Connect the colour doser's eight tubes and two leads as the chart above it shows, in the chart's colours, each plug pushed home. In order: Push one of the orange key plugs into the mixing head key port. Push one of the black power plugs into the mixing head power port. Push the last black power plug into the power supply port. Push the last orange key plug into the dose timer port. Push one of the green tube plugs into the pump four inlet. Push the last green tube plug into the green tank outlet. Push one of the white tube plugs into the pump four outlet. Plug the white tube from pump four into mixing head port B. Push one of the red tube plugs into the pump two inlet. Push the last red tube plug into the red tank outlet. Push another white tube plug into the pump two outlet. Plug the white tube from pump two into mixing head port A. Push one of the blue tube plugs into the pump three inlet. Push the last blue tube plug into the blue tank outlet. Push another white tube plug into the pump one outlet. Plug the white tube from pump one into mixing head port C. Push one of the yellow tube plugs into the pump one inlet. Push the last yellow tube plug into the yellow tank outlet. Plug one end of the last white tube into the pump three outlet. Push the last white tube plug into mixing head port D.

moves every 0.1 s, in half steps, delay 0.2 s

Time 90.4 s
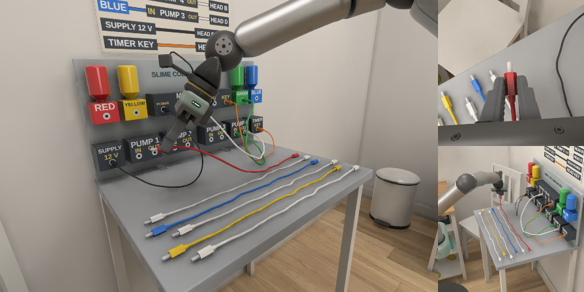C516 R474531367442581492486500599014e596454363

R565482560498534499500e544464458
R560498568500534500500e531472463
R544516570500536500500e506476467
R526528567501536498500e478480475
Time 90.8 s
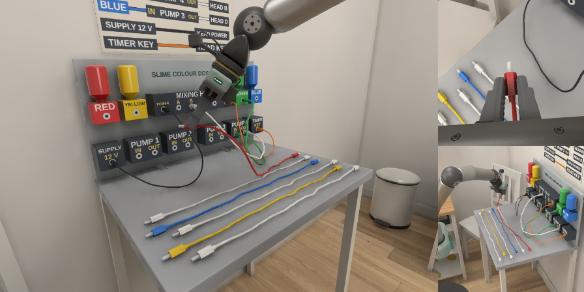C516 R488525379442581507513501599013e605445353

R507542563501536498500e450484480
R488554562500536500500
R474562562500534497500
R463566560499534494500
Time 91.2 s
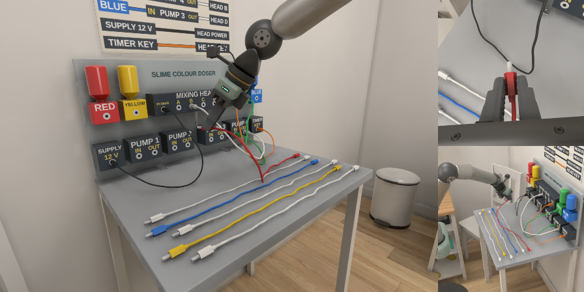C516 R493533393446581523540501592013e595442349

R458566556497534493500
R457560555497534493500
R455550554501532498500
R451534549507526505500
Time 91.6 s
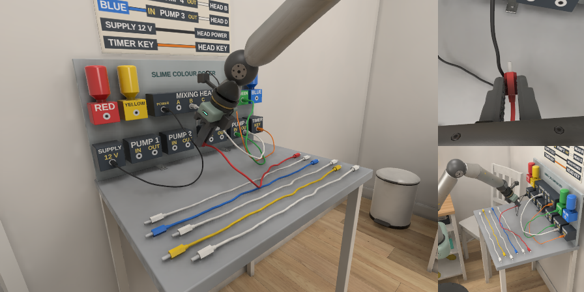C516 R485547407457584533562501578013e573448352

R453518543510522507500
R456510538507520505500
R468506524502514501500
R486504512
